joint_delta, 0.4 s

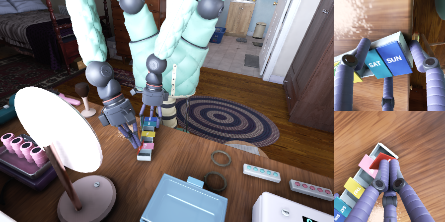R joints 0 50 17 88 27 14 78, 594 -27 828, 21 44 -87, 95 -30 8, 2. L joints -19 24 68 78 98 -19 14, 419 -18 777, 21 -6 -98, -97 -11 -20, 60. Torso joints 265. Camera 999 110 1274, -80 -8 -59, -13 99 4

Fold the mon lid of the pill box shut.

R463543516465534472501498 L499497509492491496508495
